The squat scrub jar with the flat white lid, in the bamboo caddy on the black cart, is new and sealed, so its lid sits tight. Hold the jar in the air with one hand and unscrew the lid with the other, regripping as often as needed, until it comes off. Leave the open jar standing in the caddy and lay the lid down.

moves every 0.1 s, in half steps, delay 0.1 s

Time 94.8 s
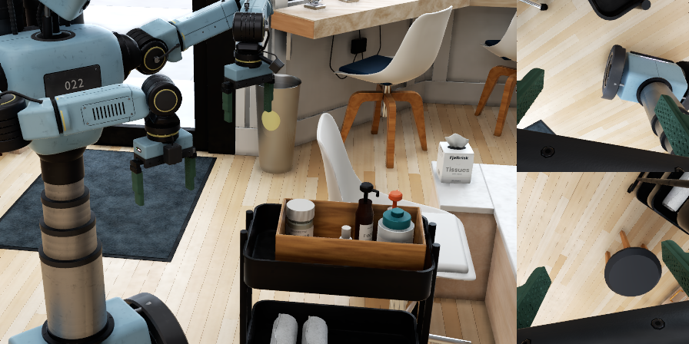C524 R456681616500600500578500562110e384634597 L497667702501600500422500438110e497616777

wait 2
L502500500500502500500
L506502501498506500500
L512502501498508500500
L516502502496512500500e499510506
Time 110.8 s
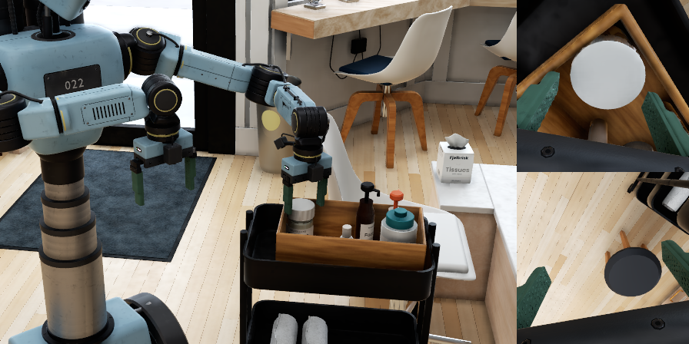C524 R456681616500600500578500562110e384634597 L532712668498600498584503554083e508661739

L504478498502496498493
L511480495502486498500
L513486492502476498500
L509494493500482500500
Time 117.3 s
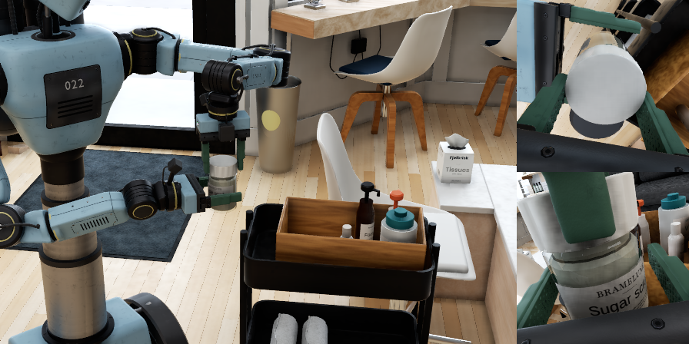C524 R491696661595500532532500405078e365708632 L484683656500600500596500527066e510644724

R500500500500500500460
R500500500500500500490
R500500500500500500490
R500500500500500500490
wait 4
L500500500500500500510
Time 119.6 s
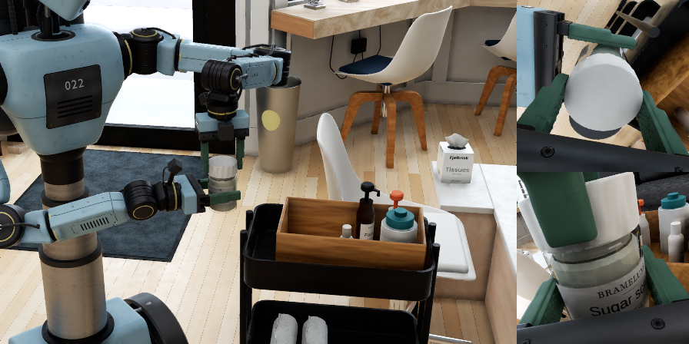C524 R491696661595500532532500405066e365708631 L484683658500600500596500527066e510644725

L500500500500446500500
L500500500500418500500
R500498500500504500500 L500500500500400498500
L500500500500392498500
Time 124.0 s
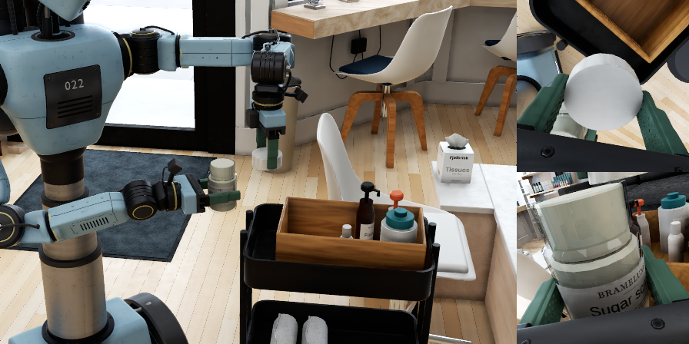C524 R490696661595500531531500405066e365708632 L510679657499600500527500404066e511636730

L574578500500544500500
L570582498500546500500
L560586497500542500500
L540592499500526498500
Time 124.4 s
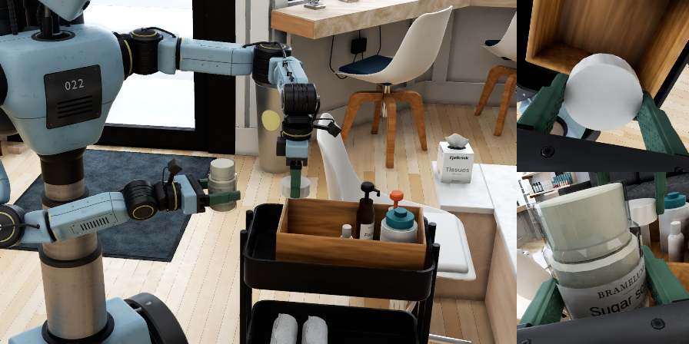C524 R491696661595500531531500405066e365708632 L527697657499600500495500400066e511643730

L522594500500510498500
L508596499
L500598500
L498598500
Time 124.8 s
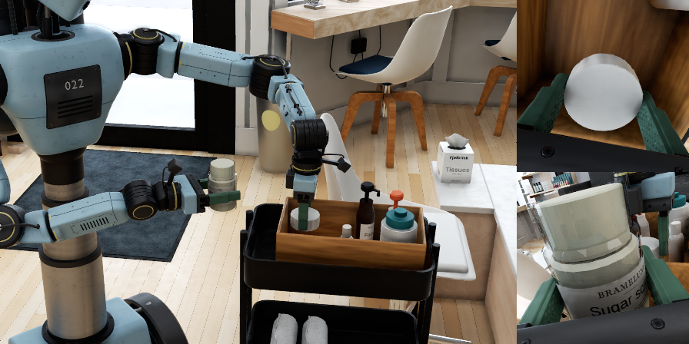C524 R491696661595500532532500405066e365708632 L531718657500600501487501401066e510651727

L498590500
L498564500e493522489
L498536500
L500520500
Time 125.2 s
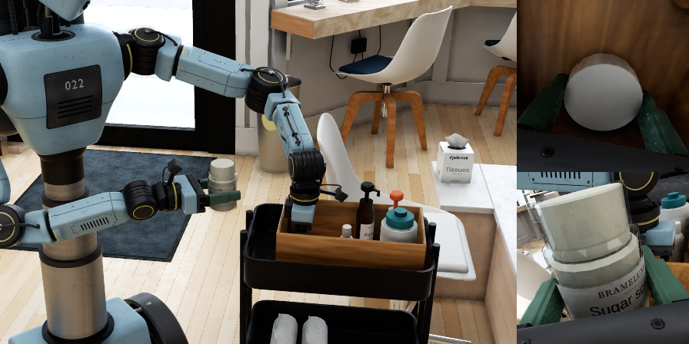C524 R491696661595500532532500405066e365708632 L531734657500600501487501401066e508659725

L500518500
L500514500
L498510500
L498506500
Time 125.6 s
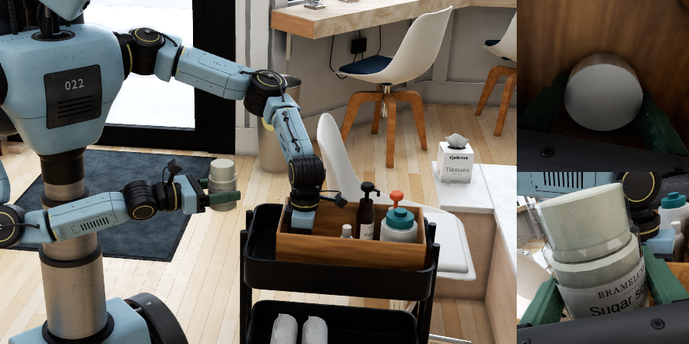C524 R491696661595500532532500405066e365708631 L531738657500600501487501401066e507661724

hold
hold
L500504500500502500510
hold
hold
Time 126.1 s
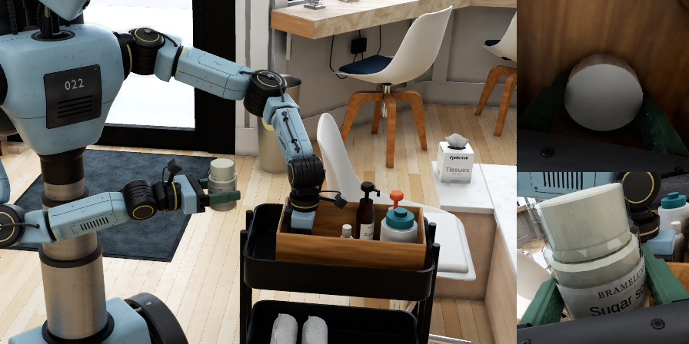C524 R490696661595500532532500405066e365708631 L531738657500600500487500401068e507661724

hold
L498482500
L500456500
L502428500
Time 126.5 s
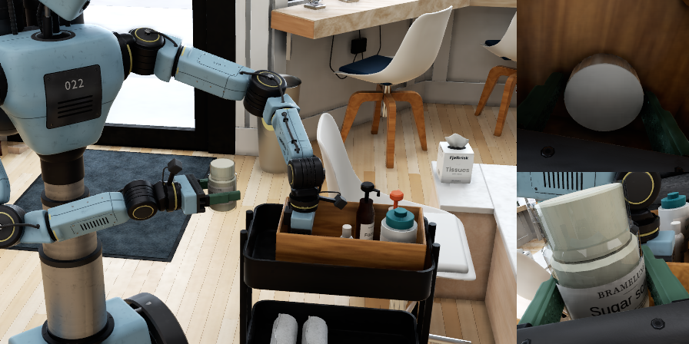C524 R491696661595500532532500405066e365708631 L531737657500600500486500401076e507661724

L500408500
L500398500
L500396500e511452507
L490398499502498502500
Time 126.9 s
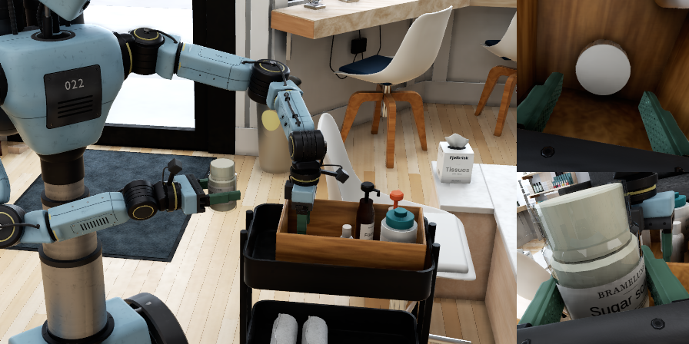C524 R491696661595500532532500405066e365708631 L531722657500600500486500401076e510654728

L476402499502494500500
L458410499500492500500
L440418501500490500500
L432422502500488500500
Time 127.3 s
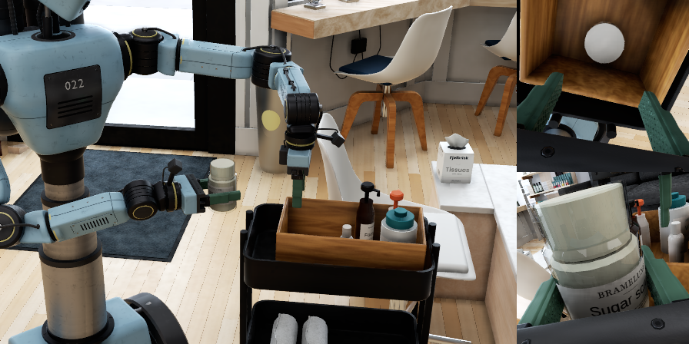C524 R491696661595500532532500405066e365708631 L527700657500600500489500401076e511645730

L428424500500488500500
L426428500500486502500e502470496
L424430501500486502500e499468490
L418442501500490500500e499476490
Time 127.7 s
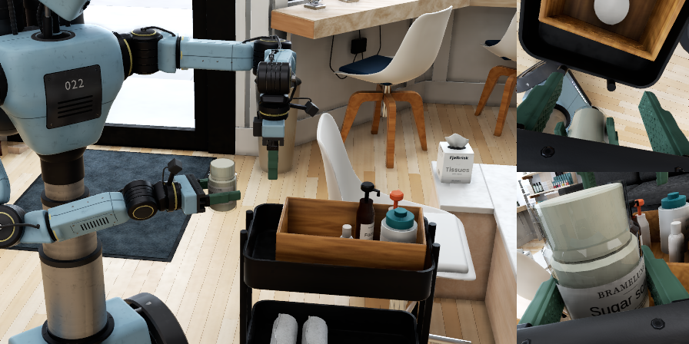C524 R491696661595500532532500405066e365707631 L510681657500600500499500400076e511639731

L405464501e498486484
L407484500500498502500e498492482
L420496501e498496480
L446502502e498500486
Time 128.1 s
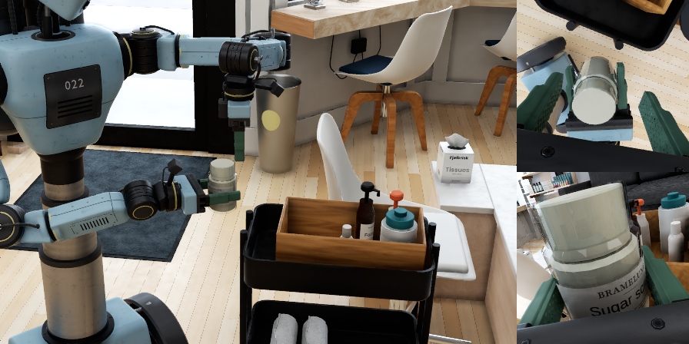C524 R491696661595500532532500405066e365708631 L491672658500600500504500400076e511635727

L476504501e499502494
Le500500500
L500500498
hold
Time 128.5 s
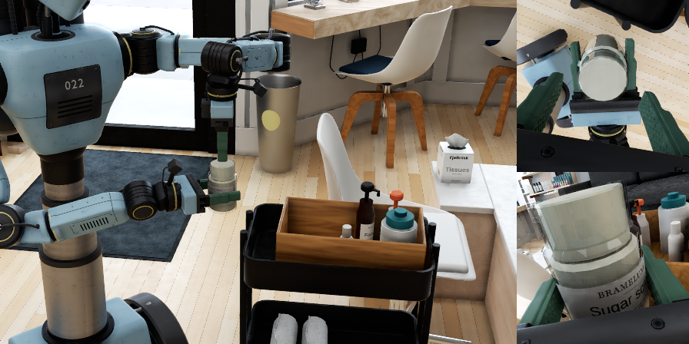C524 R491696661595500532532500405066e365708631 L484673658500600500504500400076e510635725

L500506500
L500516502
L498526502
L498534500
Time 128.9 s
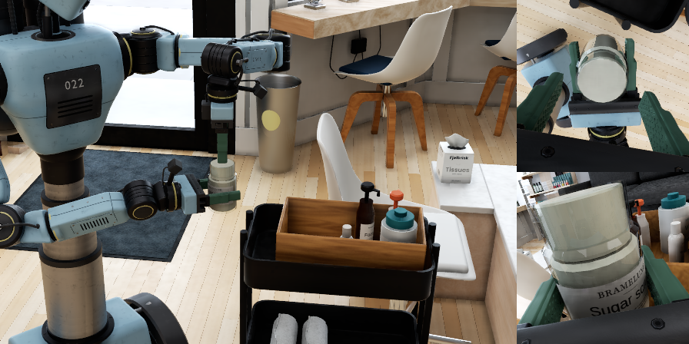C524 R491696661595500532532500405066e365708631 L484674658500600500504500400076e511635725

L498534500
L498532502
L498524502
L498516500
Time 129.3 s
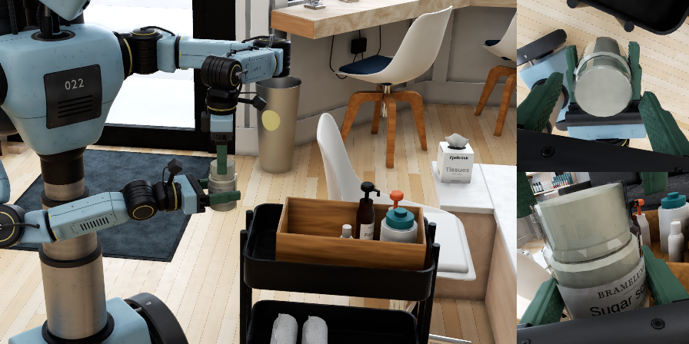C524 R491696661595500532532500405066e365708631 L483681658500600500504500400076e511639726

hold
L500502500
L500500500500500500460
L500500500500500500460
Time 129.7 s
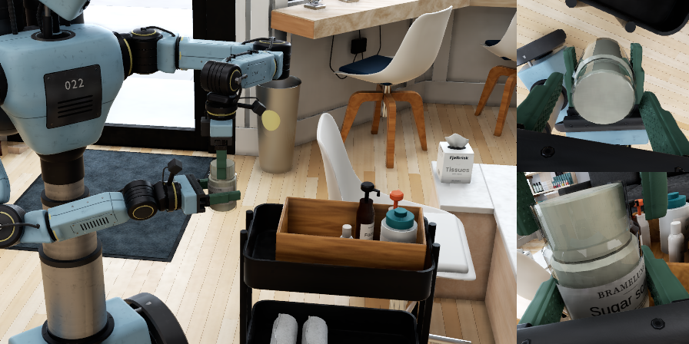C524 R491696661595500532532500405066e365708631 L483683658500600500504500400076e511640726

L500500500500500500460
L500500500500500500460
L500500500500500500490
L500500500500500500490
L500500500500500500490
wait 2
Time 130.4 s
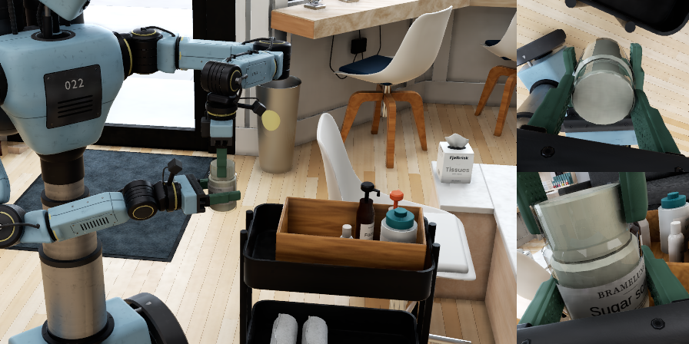C524 R491696661595500532532500405066e365708631 L483684658500600500504500400055e511640726

hold
hold
R500498500500500500534
hold
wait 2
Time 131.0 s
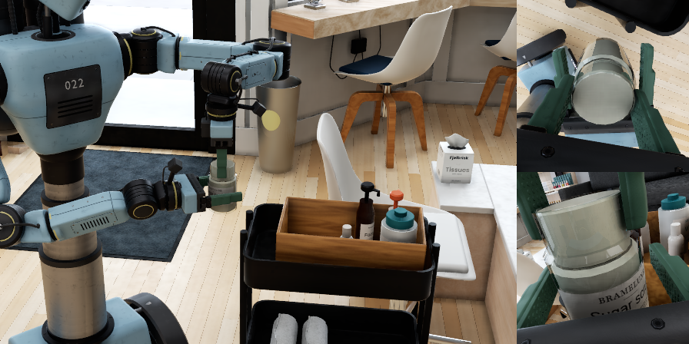C524 R491696661595500532532500405095e365707631 L483684658500600500504500400055e511640726

hold
hold
R488502497 L514496502
R469500489 L543494503
R448500484 L573494504
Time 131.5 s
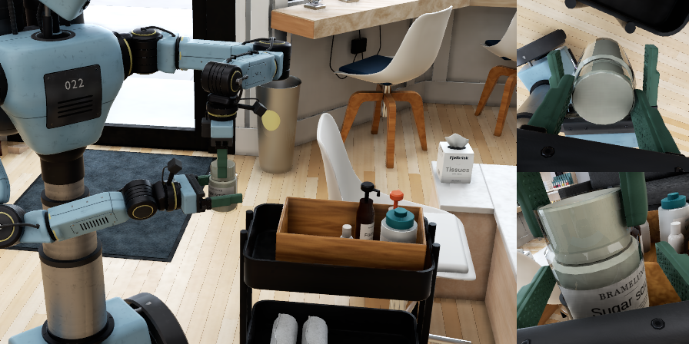C524 R490696661595500532532500405100e364708631 L485684658500600500504500400055e511640727

R433500479 L593494504
R433500477 L603492504
R441500480 L605492506
R460498488 L605490506
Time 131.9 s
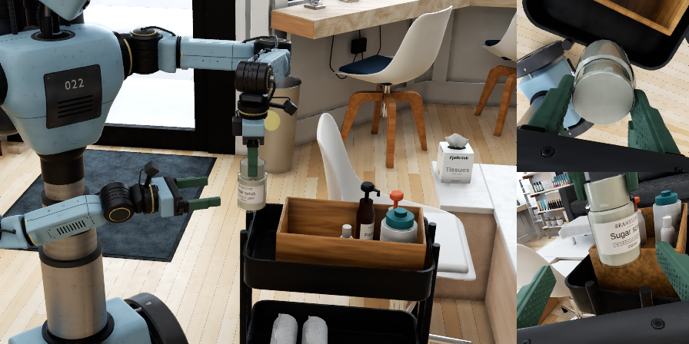C524 R477696656595500531531500405100e352710628 L503683659499600500504500400055e511640732

L605490504
L605492504e501490490
L607492504502500498500e496486482
L605496504e497490472
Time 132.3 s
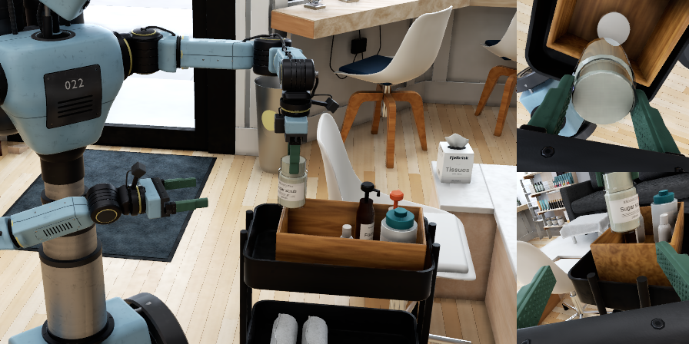C524 R472696655595500531531500405100e346710627 L526682660499600500504500400055e511639732

Re499498492 L601504505e496496464
R500500500 L581526503e496506468
L546556501e498520478
R498502500 L516578500e499530492
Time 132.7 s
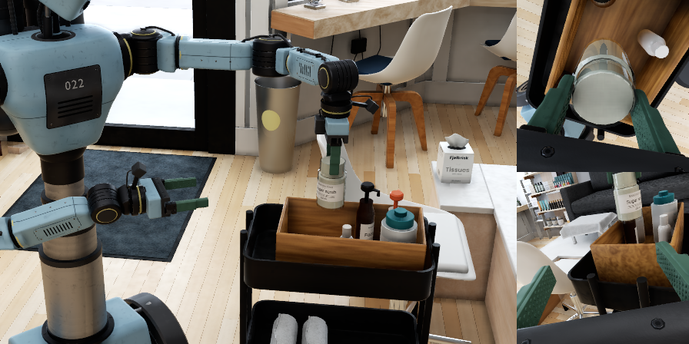C524 R472696655595500531531500405100e347710626 L547684662499600500504500400055e511638725

L502586500
L498586500
L498586498
L498568500
